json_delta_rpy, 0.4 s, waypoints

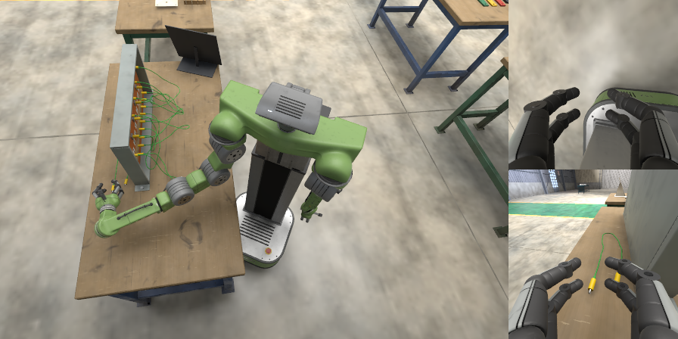R 335 -684 926, -68 -64 -37, -69 73 0, 34, tips 18 -25 146, 18 25 147, -18 25 146, -18 -24 146. L -146 274 412, -27 11 -96, 96 1 -27, 40, tips 18 28 147, 18 -28 147, -18 -28 147, -18 28 147. Base. Camera 634 57 2112, -48 -12 -87, -37 93 8

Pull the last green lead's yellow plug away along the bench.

{"right": {"position": {"x": -42.4, "y": -33.6, "z": -9.8}, "rotation": {"roll": 0.1, "pitch": -0.5, "yaw": -0.3}, "thumb": {"thumb_x": 0.0, "thumb_y": -0.1, "thumb_z": 0.0}, "index": {"index_x": 0.0, "index_y": 0.1, "index_z": 0.0}, "middle": {"middle_x": 0.0, "middle_y": 0.3, "middle_z": 0.1}, "ring": {"ring_x": 0.0, "ring_y": -0.3, "ring_z": 0.1}}, "left": {"position": {"x": -0.3, "y": 0.0, "z": -0.2}, "thumb": {"thumb_x": 0.0, "thumb_y": 0.2, "thumb_z": 0.0}, "index": {"index_x": 0.0, "index_y": -0.4, "index_z": -0.4}, "middle": {"middle_x": 0.0, "middle_y": -0.4, "middle_z": -0.4}, "ring": {"ring_x": 0.0, "ring_y": 0.5, "ring_z": -0.4}}, "base": {"forward": 0.0, "left": 0.1, "turn_left": 0.0}}
